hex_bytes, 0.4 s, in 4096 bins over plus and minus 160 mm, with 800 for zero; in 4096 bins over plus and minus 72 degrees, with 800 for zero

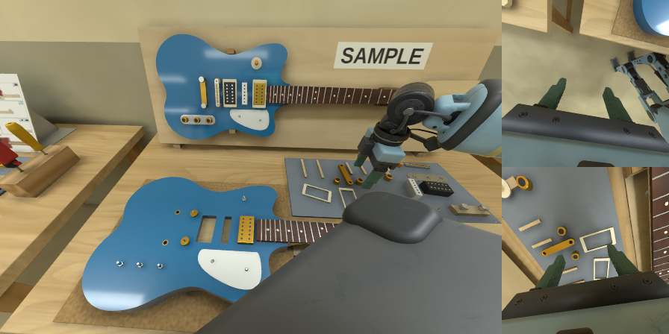R 328 360 334, 0 100 -1, -20 -1 -98, 79. L -464 272 -92, 0 100 0, 100 0 -8, 70. Base. Head -32 45. Camera 1303, 0 71 71, 100 0 0

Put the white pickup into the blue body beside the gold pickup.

D466C78367FD8008404778008008008008008005F2800800800800800
